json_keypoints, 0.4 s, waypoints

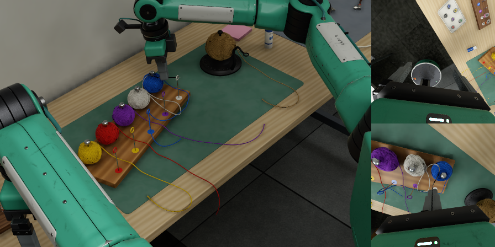R 513 -671 902, -9 1 -100, -8 -100 0, 1. L 649 -17 1111, 0 0 -100, 0 -100 0, 110. Camera 395 514 1763, 4 -75 -66, -100 -1 -5
{"right": {"points": [523.6, -671.2, 1021.2, 513.9, -660.2, 901.6, 512.2, -680.9, 901.7]}, "left": {"points": [649.5, -16.9, 1230.5, 649.3, -81.6, 1110.4, 649.2, 48.4, 1110.7]}}

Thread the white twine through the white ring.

{"right": {"points": [484.4, -669.3, 1019.6, 497.7, -664.1, 899.9, 488.3, -684.9, 900.1]}, "left": {"points": [649.2, -16.9, 1230.7, 649.1, -81.7, 1110.6, 649.1, 48.3, 1110.7]}}
